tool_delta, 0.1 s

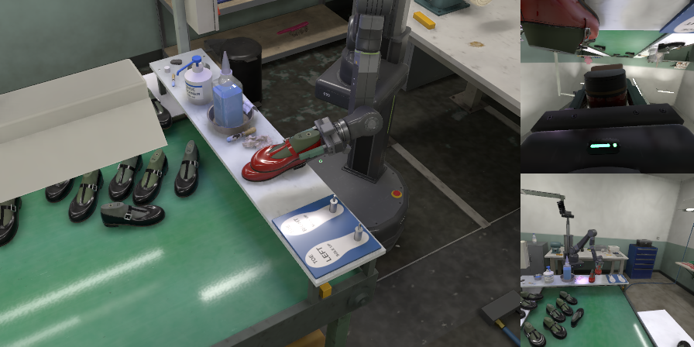R 106 1105 1274, -93 22 -28, 32 15 -94, 60. Base. Camera 1243, -1 69 72, 100 1 0

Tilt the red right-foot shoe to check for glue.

R485443519509505482490 B500500500
